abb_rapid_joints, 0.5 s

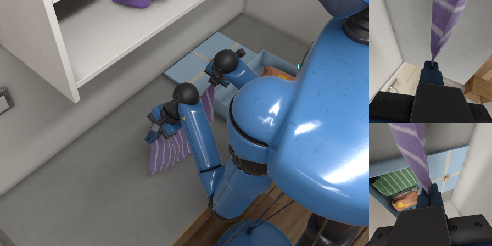R joints -17 0 125 -28 -108 -90, 463 -204 294, 35 -36 -87, 94 13 32, 6. L joints -26 4 121 -30 -112 -82, 465 142 296, 34 35 -87, -94 13 -32, 2. Torso joints 836. Base. Camera -82 649 1333, 39 -48 -79, -77 -64 1
T_ROB_R: MoveAbsJ [-16.7,0.1,124.7,-27.7,-107.9,-89.7], vmax, fine, tool0;
T_ROB_R: g_MoveTo 6.0;
T_ROB_L: MoveAbsJ [-26.3,3.8,120.8,-30.2,-111.7,-82.3], vmax, fine, tool0;
T_ROB_L: g_MoveTo 2.4;
Set_torso [835.9];
Set_base [0.0,0.0,0.0];

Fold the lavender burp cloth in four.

T_ROB_R: MoveAbsJ [-16.0,1.1,123.5,-27.5,-107.5,-90.2], vmax, fine, tool0;
T_ROB_R: g_MoveTo 0.2;
T_ROB_L: MoveAbsJ [-25.2,4.6,119.5,-29.8,-110.9,-82.9], vmax, fine, tool0;
T_ROB_L: g_MoveTo 0.0;
Set_base [0.0,-0.1,0.0];
